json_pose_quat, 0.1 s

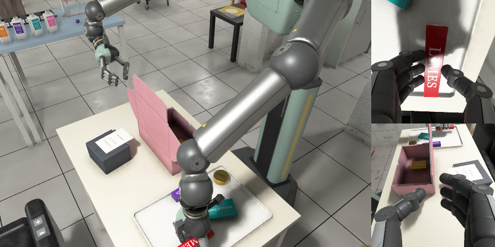R 652 -79 220, -22 84 -50, 97 26 0, 21, tips 0 -21 145, 23 19 146, 0 19 146, -23 19 146. L 585 533 47, 0 1 -100, -24 97 0, 24, tips 0 21 145, 23 -20 146, 0 -20 146, -23 -20 146. Base. Camera 735 883 805, -26 -71 -66, -94 34 0
{"right": {"position": [0.652, -0.079, 0.220], "rotation": [0.396, -0.529, -0.686, -0.304], "gripper": 0.021, "thumb": [0.000, -0.021, 0.145], "index": [0.023, 0.019, 0.146], "middle": [0.000, 0.019, 0.146], "ring": [-0.023, 0.019, 0.146]}, "left": {"position": [0.585, 0.533, 0.047], "rotation": [0.003, -0.121, 0.993, 0.002], "gripper": 0.024, "thumb": [0.000, 0.021, 0.145], "index": [0.023, -0.020, 0.146], "middle": [0.000, -0.020, 0.146], "ring": [-0.023, -0.020, 0.146]}, "base": [0.000, 0.000, 0.000]}

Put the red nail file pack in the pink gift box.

{"right": {"gripper": 0.022, "thumb": [0.000, -0.020, 0.144], "index": [0.023, 0.019, 0.147], "middle": [0.000, 0.019, 0.147], "ring": [-0.023, 0.019, 0.147]}, "left": {"position": [0.578, 0.522, 0.097], "rotation": [0.002, -0.121, 0.993, 0.002], "gripper": 0.009, "thumb": [0.000, 0.013, 0.142], "index": [0.023, -0.016, 0.145], "middle": [0.000, -0.016, 0.145], "ring": [-0.023, -0.016, 0.145]}}
